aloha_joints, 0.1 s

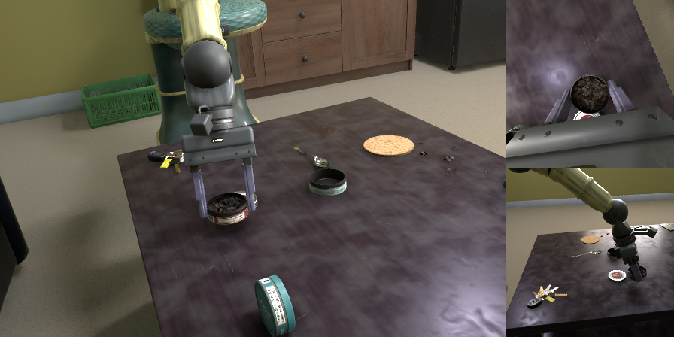R joints 5 76 -2 53 1 30 1, 786 -80 40, 35 -5 -93, -13 -99 0, 65. Torso joints 357. Camera 1437 -159 419, -88 17 -44, 24 96 -11
[0.093, 1.334, -0.029, 0.924, 0.020, 0.521, 0.023, 0.59, 0.357]

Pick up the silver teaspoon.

[0.055, 1.233, -0.041, 1.171, 0.024, 0.380, 0.052, 0.50, 0.357]
